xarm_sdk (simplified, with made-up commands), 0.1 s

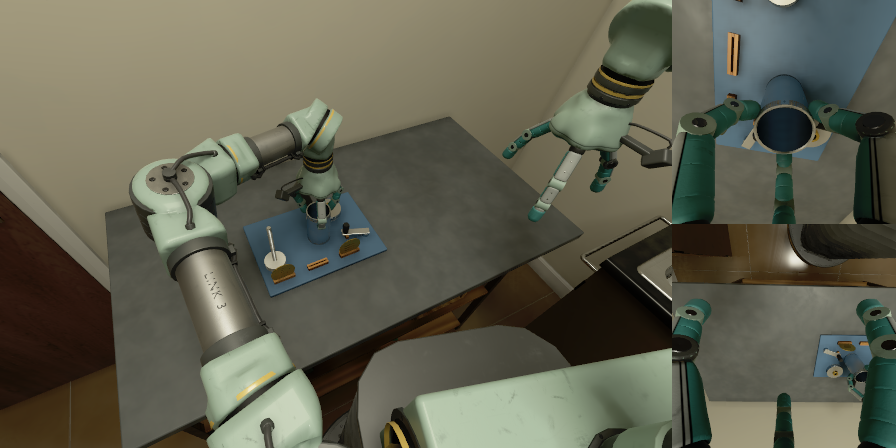R 384 -200 333, -1 0 -100, 22 98 0, 142, tips 0 -82 147, 71 41 147, -71 41 147. L 565 149 104, 0 0 -100, 51 86 0, 53, tips 0 35 146, 29 -17 146, -30 -17 146. Base. Camera 63 215 697, 61 -13 -78, -17 -99 4
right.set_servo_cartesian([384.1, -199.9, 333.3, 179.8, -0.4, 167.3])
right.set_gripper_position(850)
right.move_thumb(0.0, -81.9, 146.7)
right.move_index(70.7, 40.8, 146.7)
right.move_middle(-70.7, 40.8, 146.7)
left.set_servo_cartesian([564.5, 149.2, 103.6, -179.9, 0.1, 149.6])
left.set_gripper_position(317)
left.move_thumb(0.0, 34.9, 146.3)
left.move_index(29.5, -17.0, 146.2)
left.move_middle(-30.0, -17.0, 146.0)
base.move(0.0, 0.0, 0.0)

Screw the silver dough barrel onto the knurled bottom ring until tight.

right.set_servo_cartesian([384.1, -199.8, 333.3, 179.8, -0.4, 167.3])
right.move_thumb(0.0, -81.8, 146.7)
left.set_servo_cartesian([564.7, 149.4, 103.6, -179.9, 0.1, 149.6])
left.set_gripper_position(210)
left.move_thumb(0.0, -5.5, 124.2)
left.move_index(-16.1, 9.2, 111.1)
left.move_middle(15.4, 9.2, 110.9)
base.move(0.0, 0.1, 0.0)
